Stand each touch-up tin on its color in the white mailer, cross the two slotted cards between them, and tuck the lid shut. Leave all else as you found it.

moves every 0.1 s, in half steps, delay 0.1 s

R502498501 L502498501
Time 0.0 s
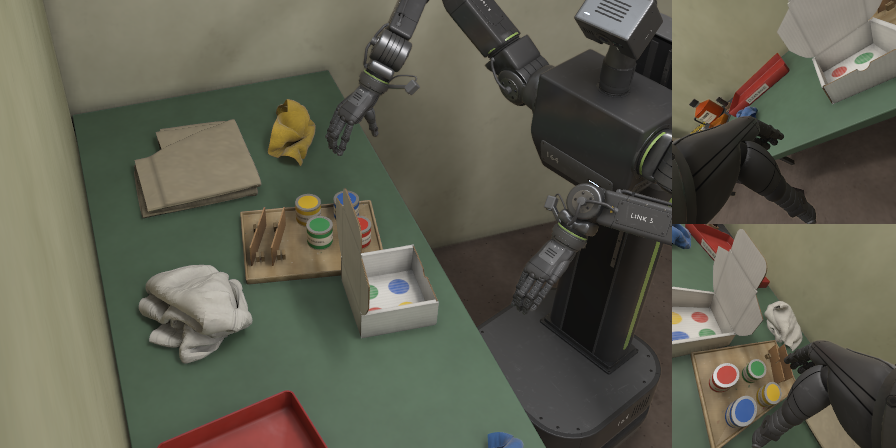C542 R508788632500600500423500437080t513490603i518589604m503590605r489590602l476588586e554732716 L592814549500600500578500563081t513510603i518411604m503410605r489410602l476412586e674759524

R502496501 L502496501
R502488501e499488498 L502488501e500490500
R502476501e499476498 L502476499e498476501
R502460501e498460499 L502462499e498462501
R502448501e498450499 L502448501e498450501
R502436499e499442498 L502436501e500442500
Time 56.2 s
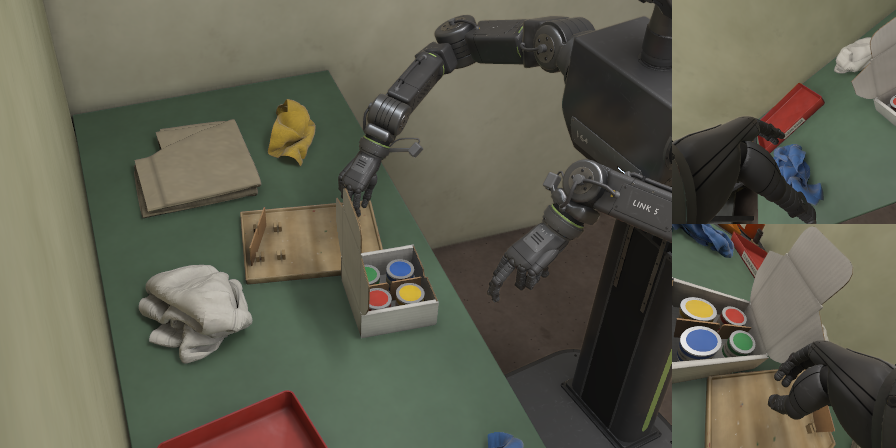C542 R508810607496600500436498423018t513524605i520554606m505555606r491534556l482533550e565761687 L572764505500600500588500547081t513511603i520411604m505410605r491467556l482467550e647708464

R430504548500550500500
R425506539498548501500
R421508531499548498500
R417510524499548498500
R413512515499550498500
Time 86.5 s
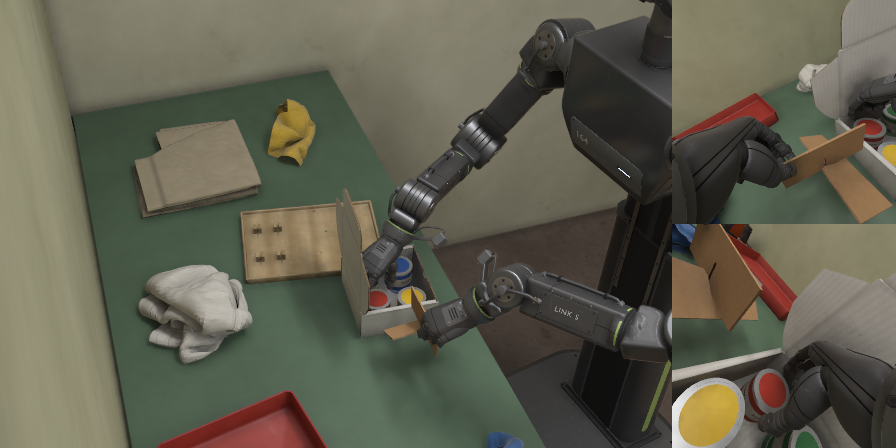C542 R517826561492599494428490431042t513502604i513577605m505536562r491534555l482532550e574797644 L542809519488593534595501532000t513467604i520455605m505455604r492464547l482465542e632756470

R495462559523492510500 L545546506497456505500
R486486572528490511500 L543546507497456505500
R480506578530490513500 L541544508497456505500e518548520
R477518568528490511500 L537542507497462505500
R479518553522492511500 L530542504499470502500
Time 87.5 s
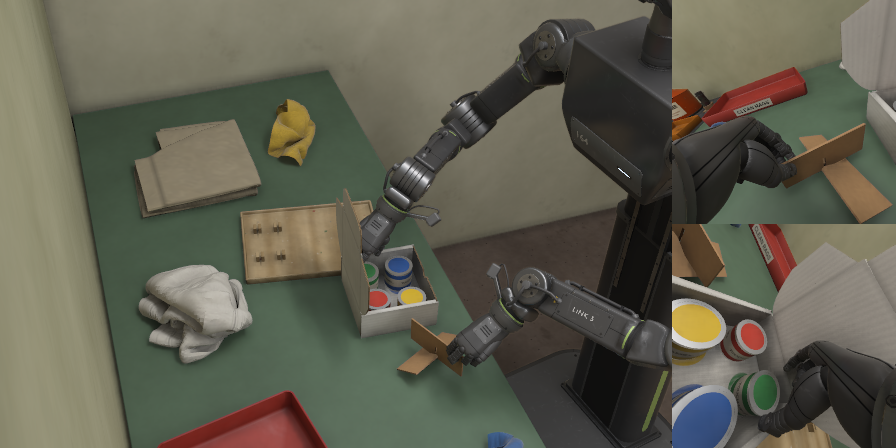C542 R512824579480597517435500424042t513502604i513577605m505536562r491534555l482532550e569791655 L553825520472593523574506568000t513467604i520455605m505455604r492464547l482465542e639772476

hold
hold
hold
hold
R500514500
R500530500
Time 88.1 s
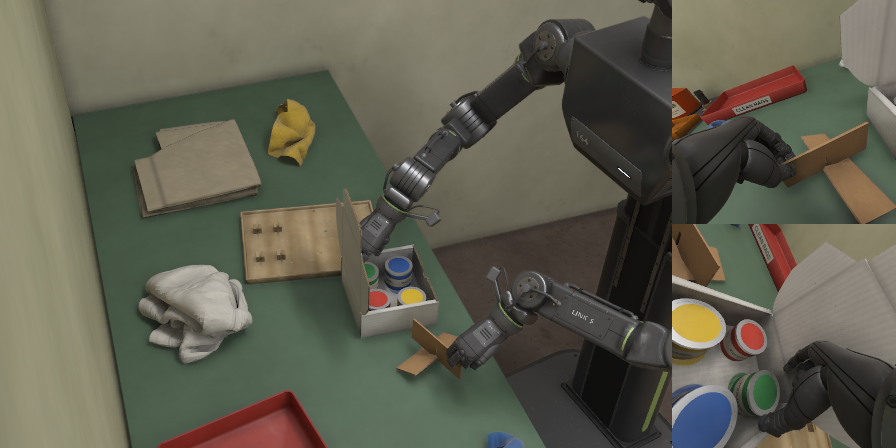C542 R512824579481597517435500424042t513502604i513577605m505536562r491534555l482532550e569791655 L553827520472593523574506567000t513467604i520455605m506455605r492464547l482465542e639773477

R501540502
R502540501t500503500i500497500
R502530501t500505500i500494500
Rt500505500
Rt500504500i500495500
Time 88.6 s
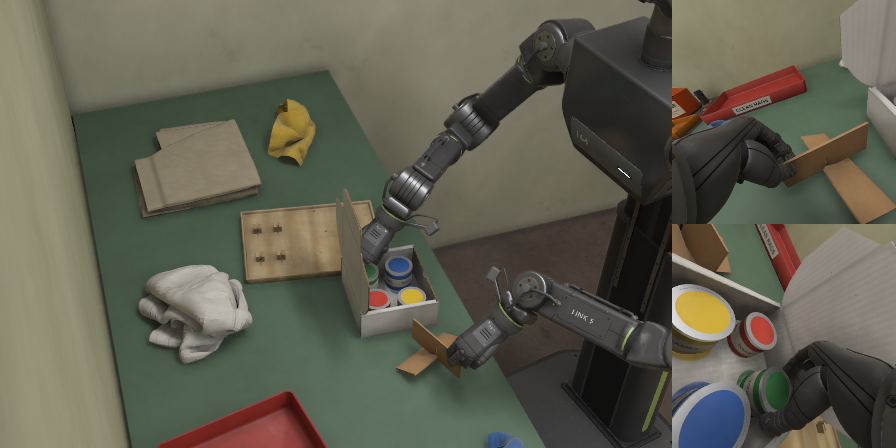C542 R512830579481597517435500424038t513504604i513574605m505536562r491534555l482532550e571792655 L553827520472593523574506567000t513467604i520455605m506455605r492464547l482465542e639773477

Rt500501500i500499500
Rt500506500i500493500m500500499
Rt501513499i501486499m500500497r500500497l500500498
Rt502518499i502480498 Lm499505497
Rm500500497l501500498
Rt502520498i502480497m500500497r500500498l501500498
Rr500500498
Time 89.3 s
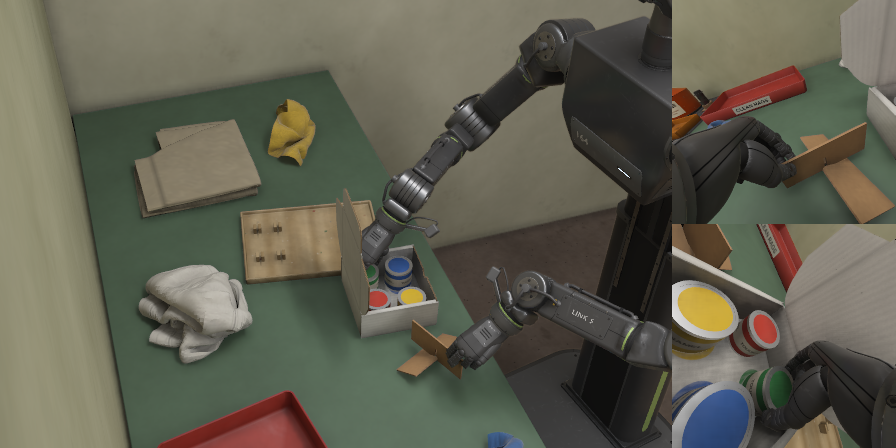C542 R512831579480597517435500424033t513507605i513570605m505536559r492534553l482532548e571793655 L553827520472593523574506567000t513467604i520455605m505455605r492464547l482465542e639773477

Rm500500497r500500498l500500498
R503500497
R506498492m500500498r500500498l500500498
R507498488m500500498r500500498l500501498
R509500487
R508500490t501510499i501490499l501500500
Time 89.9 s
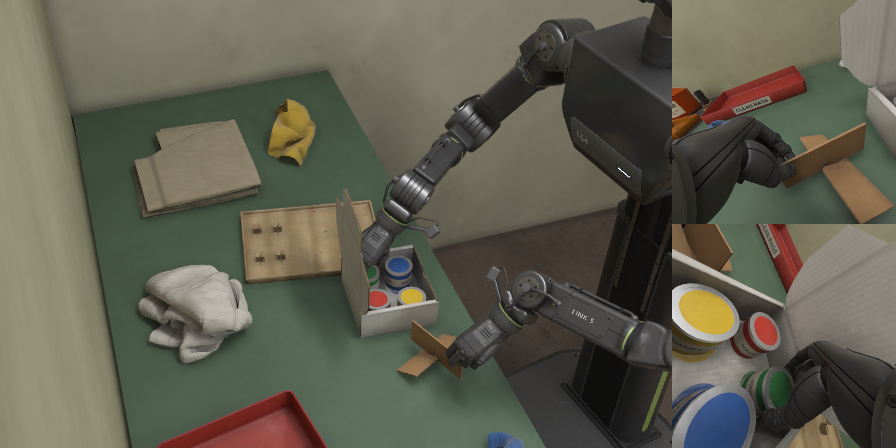C542 R512831578481597517435500424033t512507605i513570605m505537555r492534550l482533544e571793654 L553827520472593523574506567000t513467604i520455605m505455605r492464547l482465542e639773477

R507502494t500501500i499500500m500500501r500500501l500499501
Rt500499500i500501500
Rt500499500i500502500
R502500499t501498500i501502500
Rt501498500i501502500
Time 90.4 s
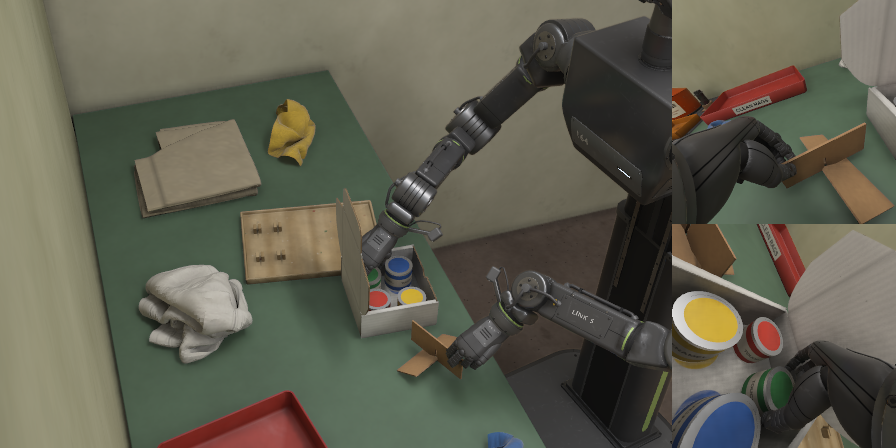C542 R513831576481597517435500424036t512505604i513572605m505537555r492534550l482532545e572793653 L553827520472593523574506567000t513467604i520455605m505455605r492464547l482465542e639773477

Rt501496500i500504500m500500503r500500502l501500501
Rt500497500m500500505r500500503
Rt500499500m500500505r500500503l500501503
R501494502m500500504r500501503l500500503
R501476502r500500502l500500502
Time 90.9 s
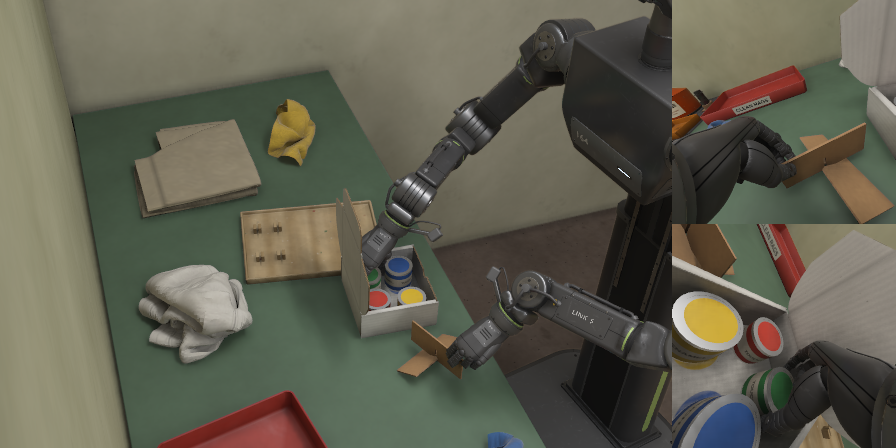C542 R513831576481597517435500424042t513502604i513576605m505536560r492534553l482533547e572794653 L553827520472593523574506567000t513467604i520455605m505455605r492464547l482465542e639773477

R502452501r500500502l500500502
R517438508494500493500m500500501
R534440518488500487500
R558460530482502478500
R574484538477502475500
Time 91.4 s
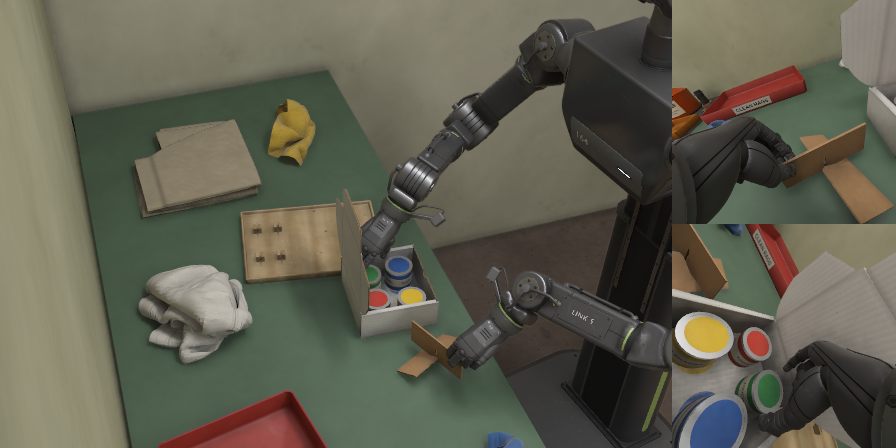C542 R516822577484598513435500424041t513502604i513576605m505536562r492534555l482533550e571792655 L553827520472593523574505567000t513467604i520455605m505455605r492464547l482465542e639773477

R576504537477502475500
R565514532482502478500
R543512520488500485500
hold
hold
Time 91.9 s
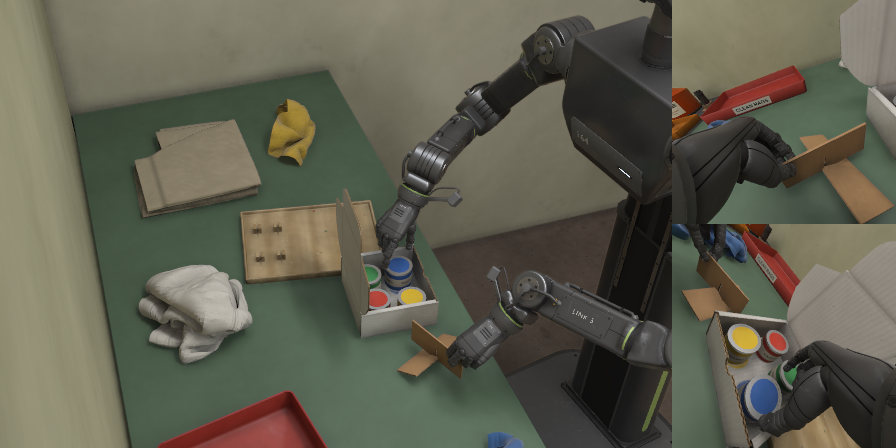C542 R529823583499600500434499425041t513502604i513576605m505536562r492534555l482533550e578791666 L553827520472593523574506567000t513467604i520455605m505455605r492464547l482465542e639773477

hold
hold
R502516501
R504532501
R504542499
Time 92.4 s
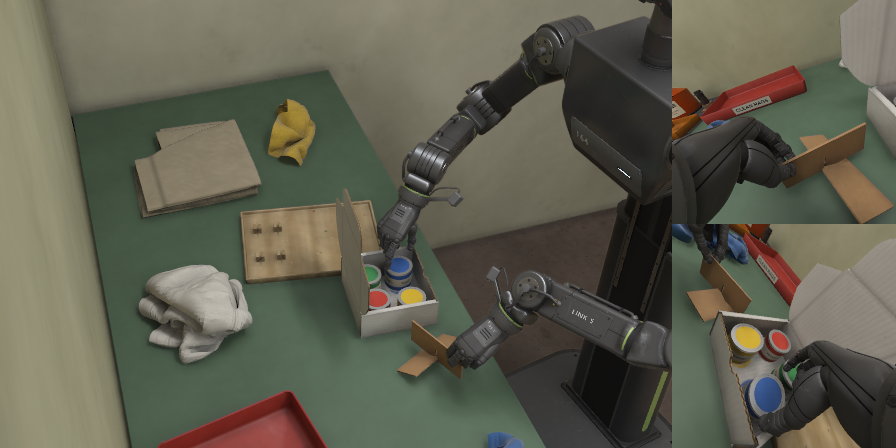C542 R529825583500600500434500425041t513502604i513576605m505536562r492534555l482533550e579790667 L553827520472593523574506567000t513467604i520455605m505455605r492464547l482465542e639773477

R502540499t500503500i500497500
R502530499t500505500i500494500
hold
R502508501t500504500i500494500
Ri500496500
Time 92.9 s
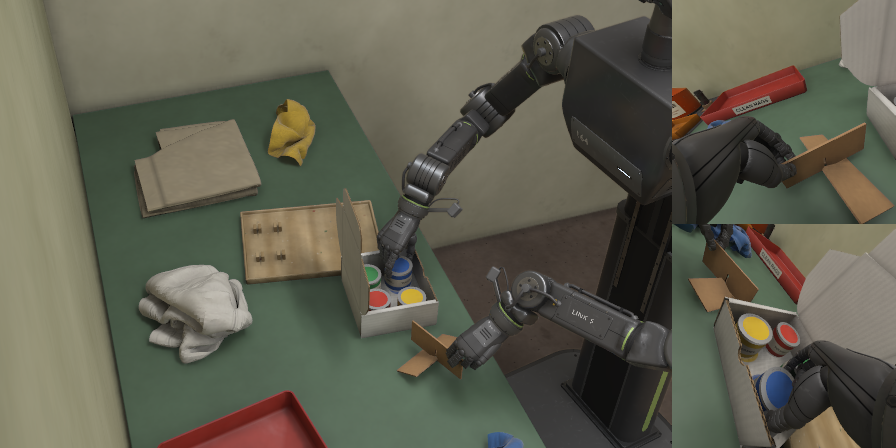C542 R529831583500600500434500425036t513506604i513572605m505536562r492534555l482533550e581792666 L553827520472593523574506567000t513467604i520455605m505455605r492464547l482465542e639773477

Rt500509500i500489500m500500498r500500498l500500499
Rt501516499i501482498m500500497l501500498
Rt501518499i502481498r500500497
Rt501519498i502480497m500500497l501501498
Rr500500498l500500498
Rm500500497r500500498l500500498
R501500498r500500498l500500498
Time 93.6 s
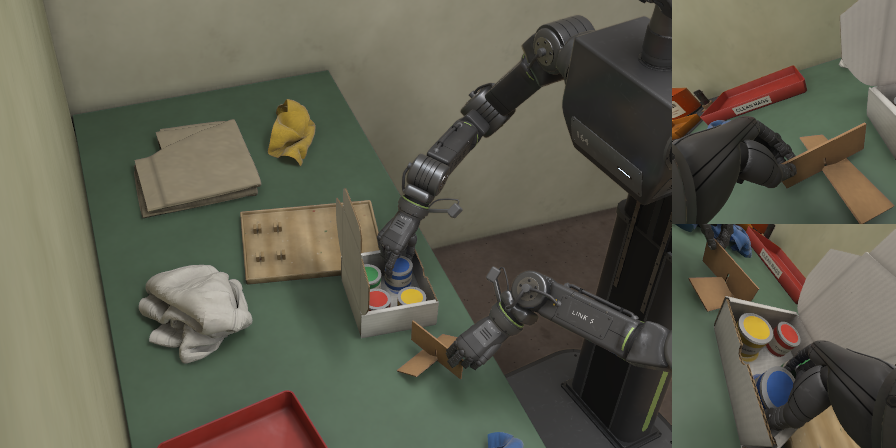C542 R529831583500600500434500425033t513508605i513570605m505536558r492534552l482533546e581792666 L553827520472593523574506567000t513467604i520455605m505455605r492464547l482465542e639773477

R504498491
R505498486m500500498r500500498l500501498
R504500484
R503502487t500510499i500490499m500500499
Rt501500500i500500501m500500501r500500501l500499501
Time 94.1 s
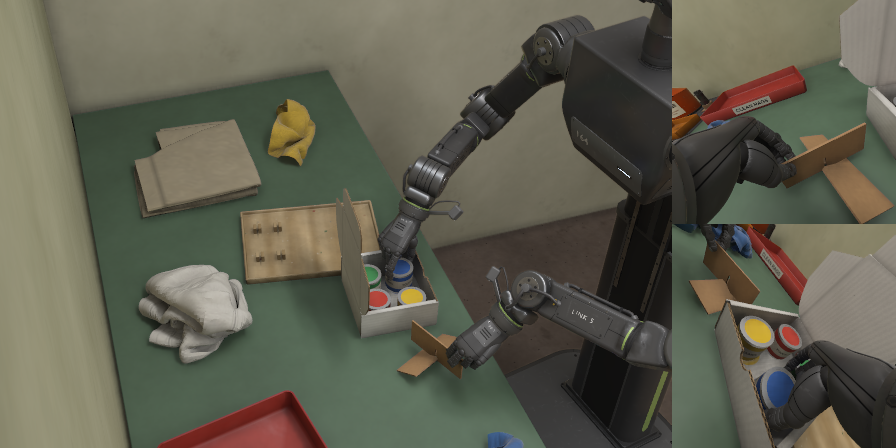C542 R530831581500600500434500425033t513507605i513570605m505536555r492534549l482534544e581793665 L553827520472593523574506567000t513467604i520455605m505455605r492464547l482465542e639773477

R503502495t500499500i500501500
Rt501499500i501502500
Rt500499500i500502499
Rt500498500i500503500
Rt500496500i500505500m500500503r500500502l500500501
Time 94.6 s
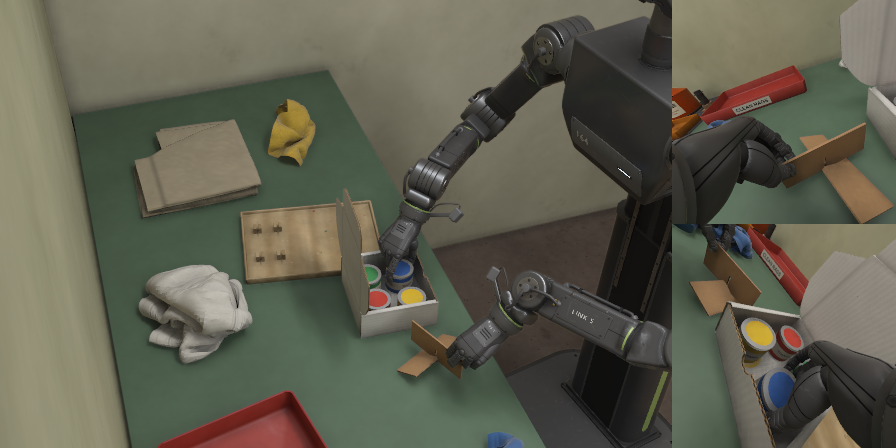C542 R530832580500600500434500425038t513504604i513573605m505536556r492534550l482533545e581793664 L553827520472593523574506567000t513467604i520455605m505455605r492464547l482465542e639773477

Rt500496500m500500504r500500503l500500503
Rt500496500i500502500m500500505r500500503
Rt500496500r499500503l501499502
Rm500500502l500500501
Rm500500501r500500502l500500502
R502498501
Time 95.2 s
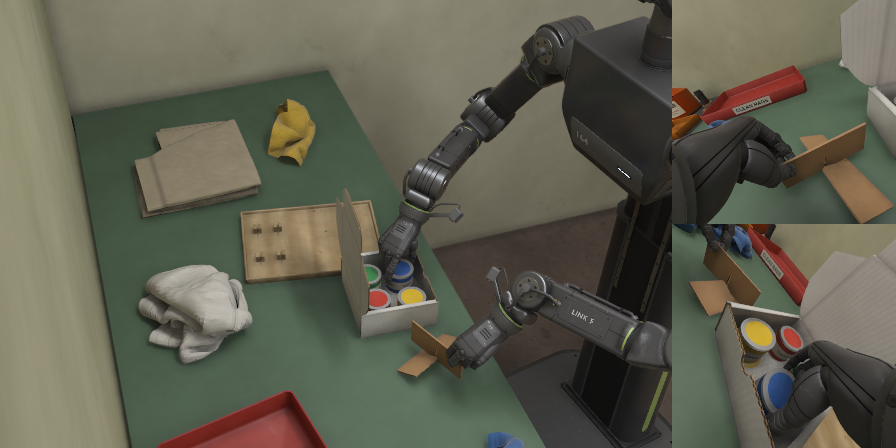C542 R530832580500600500434500425043t512500605i513577605m505536562r491534555l482532549e581793664 L553827520472593523574506567000t513467604i520455605m505455605r492464547l482465542e639773477

Rt501498499
hold
hold
R502474501
R503448497498502499500t501499500 Lt500489496i498507497
R505432482491502490500
